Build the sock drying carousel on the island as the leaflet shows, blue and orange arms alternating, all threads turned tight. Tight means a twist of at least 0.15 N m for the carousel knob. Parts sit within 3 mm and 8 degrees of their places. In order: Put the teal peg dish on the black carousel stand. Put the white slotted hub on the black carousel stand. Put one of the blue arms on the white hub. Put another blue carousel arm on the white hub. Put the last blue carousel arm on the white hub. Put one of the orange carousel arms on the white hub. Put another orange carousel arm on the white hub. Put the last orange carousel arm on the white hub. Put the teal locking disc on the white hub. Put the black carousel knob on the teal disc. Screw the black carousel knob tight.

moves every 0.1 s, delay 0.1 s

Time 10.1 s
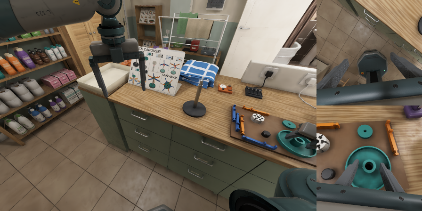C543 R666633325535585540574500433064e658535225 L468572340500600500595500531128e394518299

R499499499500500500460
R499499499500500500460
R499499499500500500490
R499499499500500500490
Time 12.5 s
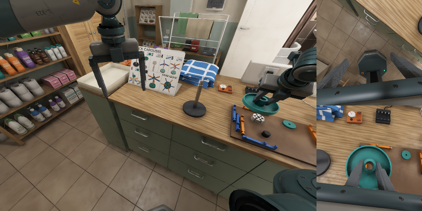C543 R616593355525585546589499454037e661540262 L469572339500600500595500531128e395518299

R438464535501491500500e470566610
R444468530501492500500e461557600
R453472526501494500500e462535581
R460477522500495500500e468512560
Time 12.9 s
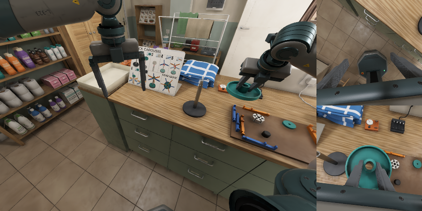C543 R597583365520585549593500462037e653559293 L469572339500600500595500531128e395518299

R464479519500495500500e473494545
R460479521501494500500e473486542
R449479528501493500500e465482547 Le501501501
R438482535501492500500e458479551
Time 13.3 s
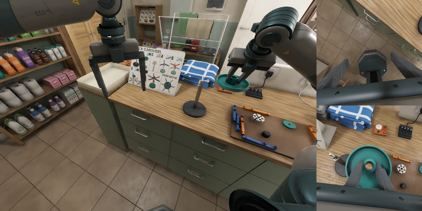C543 R585577372517585550594500467037e644561310 L469572339500600500595500531128e395518299

R430487540501491500500e455472549
R434493537501491500500e460470539
R448500528501493500500e470473526
R466503518501495500500e481481515
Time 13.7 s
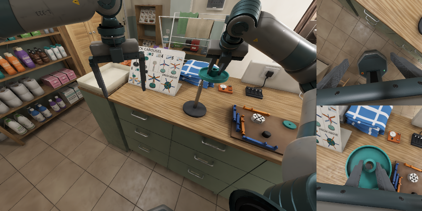C543 R565573384513585551597499476037e631553325 L469572339500600500595500531128e395517298

R482504509
hold
hold
R498499499
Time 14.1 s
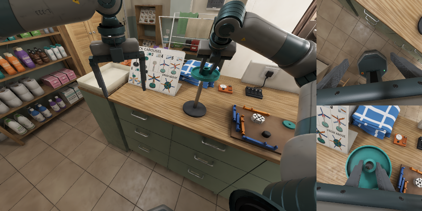C543 R559575388511585552598500479037e626548329 L469572339500600500595500531128e395517299

hold
hold
hold
hold
R499497497
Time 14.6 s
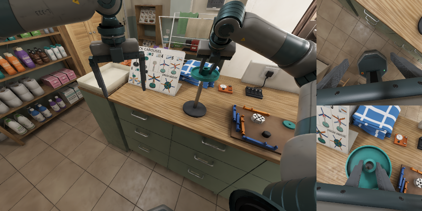C543 R559575388511585552598500479037e626548329 L469572339500600500595500531128e395517299

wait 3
R499498498
hold
hold
R499512498
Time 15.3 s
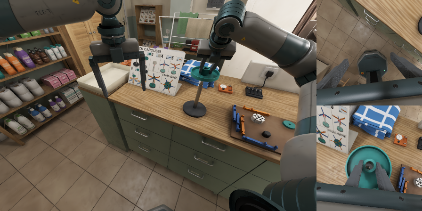C543 R558574387511585552598500479037e626548329 L469572339500600500595500531128e395517299

R499526498
R499537498
R499542499
R499544499
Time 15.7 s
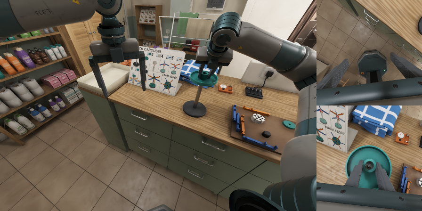C543 R558582387511585552598500479037e627551328 L469572339500600500595500531128e395517299

R499547498
R500554498
R500564497
R499570497e505525495
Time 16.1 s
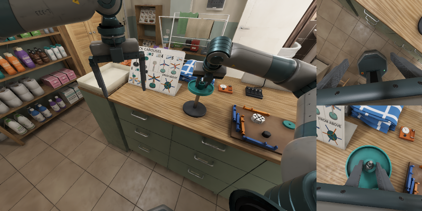C543 R558598388511585552598500479037e629557327 L469572339500600500595500531128e395517299

R499572497
R500568497
R500562497
R500548497
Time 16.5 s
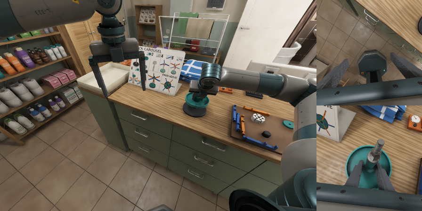C543 R558620388511585552598500479037e631565325 L469572339500600500595500531128e395517299

R500535497
R499520497
hold
hold
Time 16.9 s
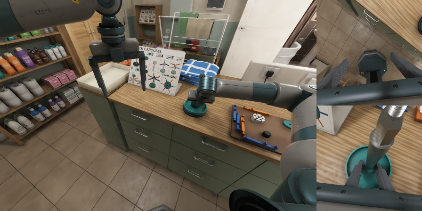C543 R558632387511585552598500479037e631570324 L469572339500600500595500531128e395517298

hold
hold
R500499497500500500523
hold
hold
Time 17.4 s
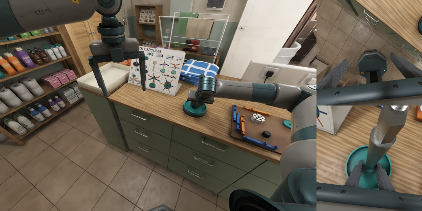C543 R558632387511585552598500479051e631571324 L469572339500600500595500531128e395517299

hold
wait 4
R499498500
hold
hold
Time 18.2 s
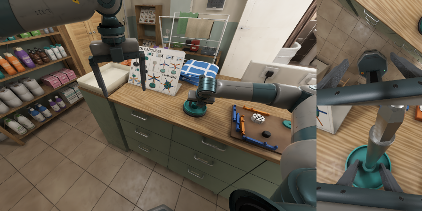C543 R558632387511585552598500479060e631571324 L469572339500600500595500531128e395517299

R499499499
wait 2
R498490492495500501500
R496480484490500502500
R493465472482501504500
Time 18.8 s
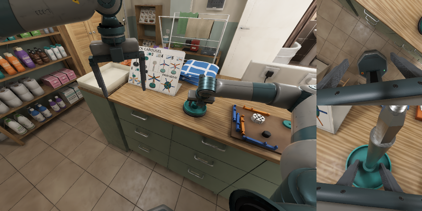C543 R558631387511586550598500479060e631571325 L469572339500600500595500531128e395517299

R494454463476501505516
R508455462476501505500
R527463467481503505500
R550478474487512504500
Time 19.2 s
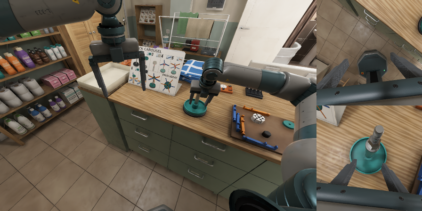C543 R559619377507595529597500478076e631565325 L469572339500600500595500531128e395517299

R567491479491522503500
R577500483493532503500
R581505484494540503500
R581507485494545504500
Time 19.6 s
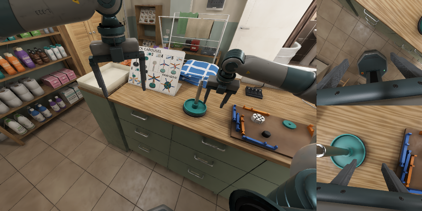C543 R579616371508598517590500456076e641562314 L469572339500600500595500531128e395517299

R581508485495548504500
R581508485495550505500
R581508485496550505500
R581508485497550506500
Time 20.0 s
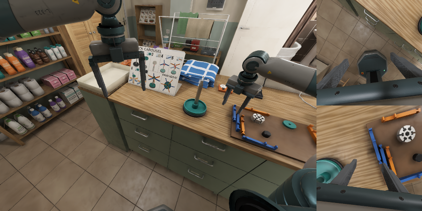C543 R604619367509599506556500417076e651560299 L469572339500600500595500531128e395517299

R580508486498549506500
R578507487499548506500
R574507488500546505500
R559510490501537504500
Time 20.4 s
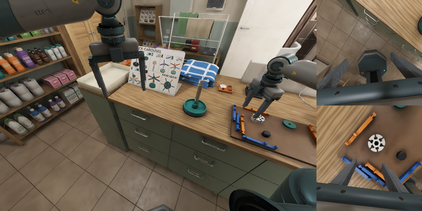C543 R629622364503600500506500400076e657558285 L469572339500600500595500531128e394517299

R542512492501526503500
R523510495501514501500
hold
hold
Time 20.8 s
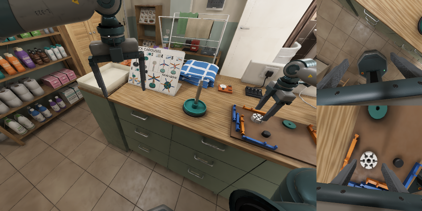C543 R642626362500600500478500403076e659556278 L468572339500600500595500531128e394517299

R501499499500501500500
hold
hold
hold
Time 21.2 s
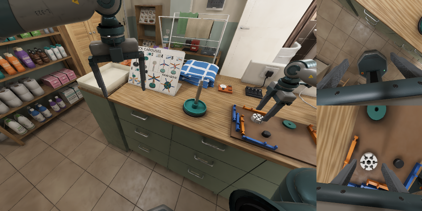C543 R643626362500600500476500403076e659556278 L468572339500600500595500531128e394517299

R499509499
R499518500
R499526499
R500526499
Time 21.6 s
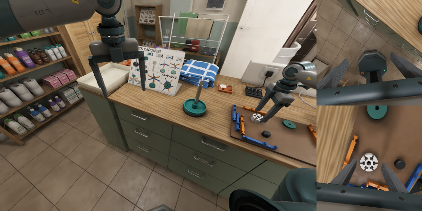C543 R643629362500600500476500403076e659556278 L468572339500600500595500531128e394517299

R500519499
hold
hold
R499500499500500500460
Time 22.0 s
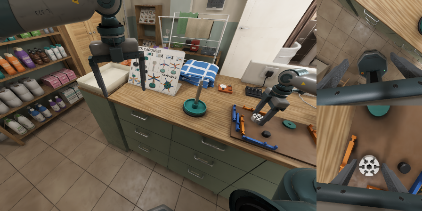C543 R643636362500600500476500403076e659557279 L468572339500600500595500531128e394517299

R499499498500500500460
R499499498500500500460
R499499499500500500490
R499499499500500500490
R500499499500500500490
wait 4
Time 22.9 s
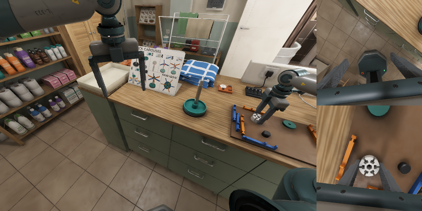C543 R643636362500600500476500403057e659557279 L468572339500600500595500531128e395517299

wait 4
R499487498
R497474499e500503501 Le502501502
R486458503501499500500
R473448508
R456446513500497499500
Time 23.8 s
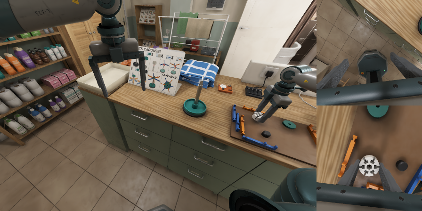C543 R642630362499600500476500403057e659557278 L468572339500600500595500531128e394518299

R444448517499496499500
R436451520499496500500
R433453521500496500500
R432453521500496500500
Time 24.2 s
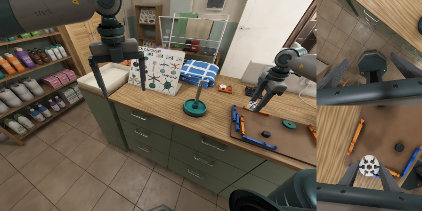C543 R627614367500600500480500402057e656558288 L468572339500600500595500531128e394518299

R432454520500495500500
R432453520500495500500e467493556
R432454520500496500500e463489557
R432453520500496500500e460482555
